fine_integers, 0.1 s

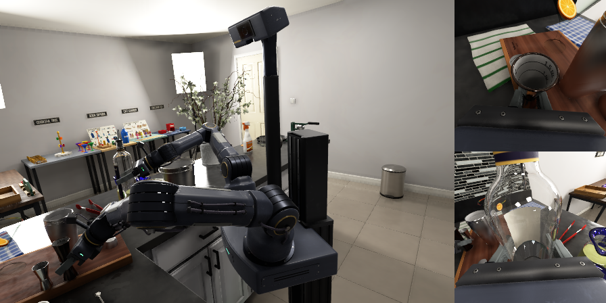R 557 -289 1131, 93 6 -37, 6 -100 -1, 73. L 688 47 984, 79 -2 -62, -2 -100 0, 23. Base. Camera 298 778 1466, -19 -95 -25, -97 22 -8
55681,-28852,113101,-25670,-710,-17395,7344,68756,4722,98375,28172,-381,13740,2337,0,0,0

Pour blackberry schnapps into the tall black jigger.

55625,-28843,113258,-25673,-712,-17392,6352,68751,4730,98403,28175,-367,13745,10,32,3,-1
